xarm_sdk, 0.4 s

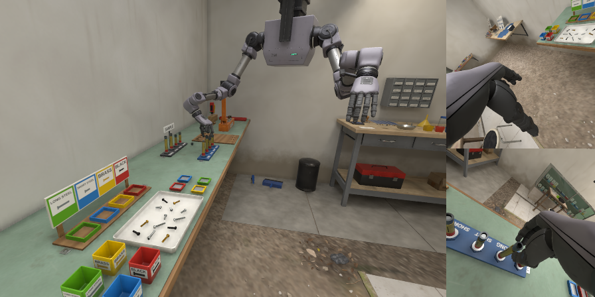R 397 -358 120, 1 0 -100, -25 97 -1, 24, tips 15 28 124, 22 66 125, 5 66 125, -11 40 66, -27 38 59. L 593 425 353, 0 0 -100, -100 0 0, 96, tips 15 12 123, 26 -105 124, 5 -106 125, -16 -106 122, -40 -102 103. Base. Camera 1463 430 464, -81 -50 -31, -53 85 2
right.set_servo_cartesian([396.8, -357.7, 120.4, -179.6, 0.7, -165.5])
right.set_gripper_position(209)
right.move_thumb(15.3, 27.7, 124.3)
right.move_index(22.2, 66.4, 125.4)
right.move_middle(5.0, 66.0, 125.4)
right.move_ring(-11.3, 40.0, 66.1)
right.move_little(-27.1, 37.9, 59.2)
left.set_servo_cartesian([592.5, 424.5, 353.2, -180.0, 0.1, -90.0])
left.set_gripper_position(850)
left.move_thumb(15.0, 12.0, 123.1)
left.move_index(25.9, -105.4, 124.4)
left.move_middle(5.0, -106.2, 125.3)
left.move_ring(-16.1, -106.3, 121.7)
left.move_little(-39.7, -102.0, 103.2)
base.move(0.0, 0.0, 0.0)

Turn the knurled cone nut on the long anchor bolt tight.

right.set_servo_cartesian([396.7, -356.1, 122.5, -180.3, -0.1, -148.7])
right.set_gripper_position(204)
right.move_thumb(15.4, 27.1, 124.3)
right.move_index(22.0, 66.5, 125.4)
right.move_middle(5.0, 65.9, 125.5)
right.move_ring(-11.4, 40.0, 65.6)
right.move_little(-27.3, 37.9, 58.8)
left.set_servo_cartesian([592.3, 424.9, 353.3, -180.0, 0.0, -90.0])
left.move_thumb(15.0, 11.9, 123.1)
